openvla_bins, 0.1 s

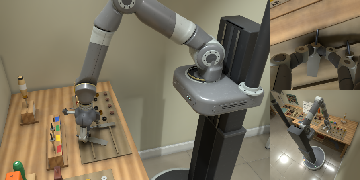R -233 223 1206, -10 85 52, 9 -52 85, 2, tips 0 -14 174, 30 112 168, 0 12 176, -30 117 163. Base. Camera 1721, 1 -84 -54

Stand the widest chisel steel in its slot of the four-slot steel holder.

128 127 127 128 128 128 0 128 128 128 128 128 128 128 128 128 128 126 129 128 128 128
